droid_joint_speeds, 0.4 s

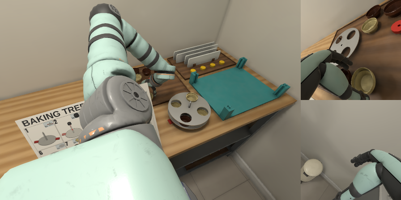R joints 6 90 26 91 -121 99 153, 402 -541 383, 0 0 -100, 100 0 0, 81, tips 13 -10 103, 18 89 104, 3 90 105. L joints 49 101 -93 110 -136 92 -44, 213 569 62, 0 1 -100, 69 -72 0, 68, tips 13 1 105, 18 -80 106, 4 -80 105. Torso joints 361. Base. Head 67 48. Camera 36 72 609, 24 61 -75, 92 -39 -3

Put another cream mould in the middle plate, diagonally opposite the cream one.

[0.00, 0.00, 0.00, 0.00, 0.00, 0.00, 0.00, 0.00, 0.000, 0.000, 0.000, 0.000, 0.000, 0.000, 0.000, 0.000, 0.000, -0.08, -0.13, -0.02, -0.12, 0.00, -0.11, 0.08, 0.25, 0.000, -0.010, 0.000, 0.000, 0.010, 0.000, 0.000, 0.014, 0.000, 0.000, 0.000, 0.000, 0.000, 0.00, 0.00]
